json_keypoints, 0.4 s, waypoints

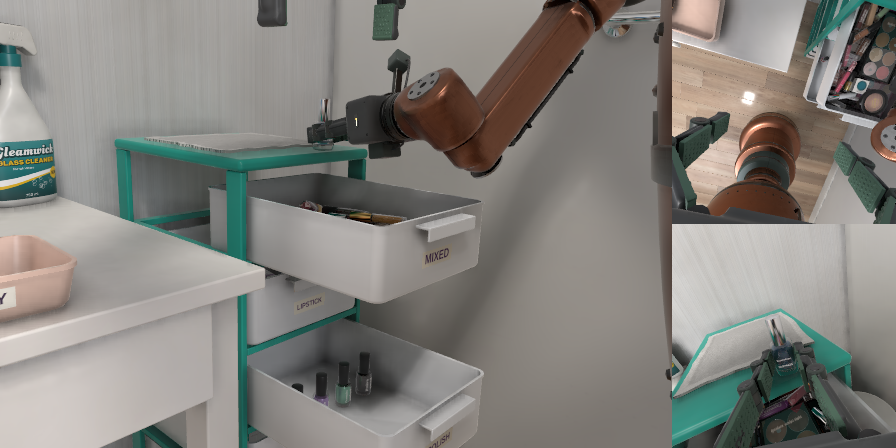R 773 -257 880, 95 -25 -20, -26 -97 0, 30. L 510 18 1002, 0 0 -100, 0 -100 0, 138. Camera 128 429 956, 65 -72 -23, -74 -68 3
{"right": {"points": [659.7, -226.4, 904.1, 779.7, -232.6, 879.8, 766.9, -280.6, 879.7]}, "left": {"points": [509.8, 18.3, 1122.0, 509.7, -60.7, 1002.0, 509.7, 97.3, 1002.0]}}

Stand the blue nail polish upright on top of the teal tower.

{"right": {"points": [660.3, -226.3, 901.3, 782.3, -224.2, 876.2, 765.0, -289.1, 876.4]}, "left": {"points": [510.3, 18.3, 1121.8, 510.1, -60.8, 1001.8, 510.2, 97.2, 1001.8]}}
